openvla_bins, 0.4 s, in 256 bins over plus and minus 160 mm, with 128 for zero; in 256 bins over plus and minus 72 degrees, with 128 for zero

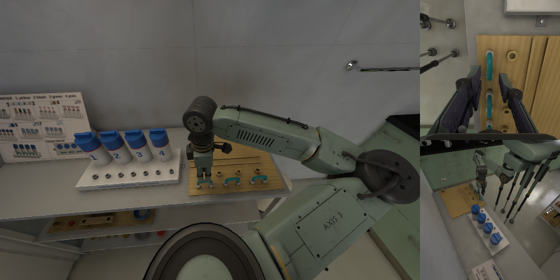R -21 117 497, 0 71 71, -9 -70 71, 28. Base. Head -5 45. Camera 548, 0 -71 -71

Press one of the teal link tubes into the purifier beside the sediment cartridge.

130 147 147 128 128 128 60 128 128 128 128 128
